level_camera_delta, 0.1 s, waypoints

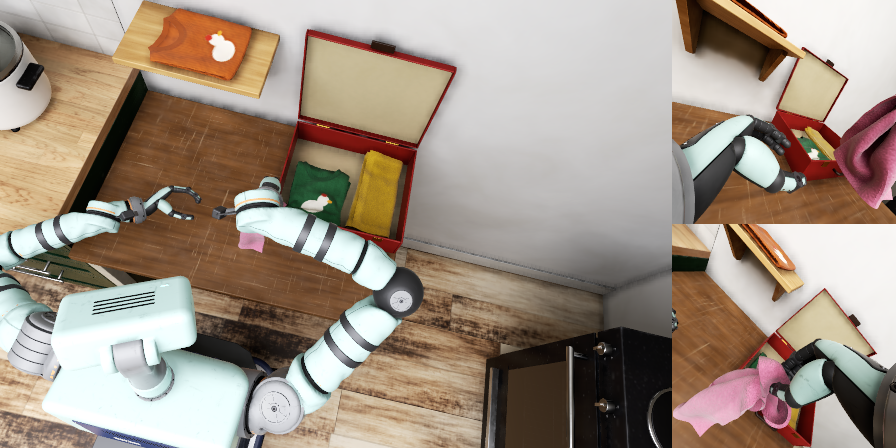R -39 887 412, 0 100 1, 22 -1 98, 5, tips 13 32 103, 17 51 105, 4 50 104. L -233 1046 464, 92 32 -22, -23 0 -97, 37, tips 12 -14 105, 18 -64 105, 3 -63 105. Base. Camera 2036, 11 92 38, 99 -12 0

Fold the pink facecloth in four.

R471497508498501500495t503526487i499483492m500491496 L501500500500500500501t500501500i500500500m500499500 B500500500
